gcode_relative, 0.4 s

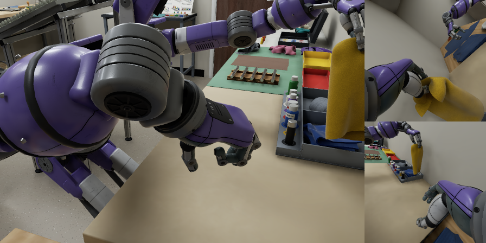R 465 -407 204, -13 33 -94, 82 57 9, 51, tips 15 14 124, 24 80 125, 6 80 125, -10 41 66. L 706 10 306, 38 -40 -84, -6 89 -45, 0, tips 16 -42 123, 24 -60 124, 5 -55 126, -10 -43 56. Base. Camera 544 -778 455, -30 84 -45, 94 33 0

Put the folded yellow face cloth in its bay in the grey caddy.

T1 G91 G1 X0.0 Y0.0 Z0.0 A0.0 B0.0 C0.0 S51.0
T2 G91 G1 X3.3 Y16.0 Z-2.3 A0.3 B0.2 C-0.1 S0.5
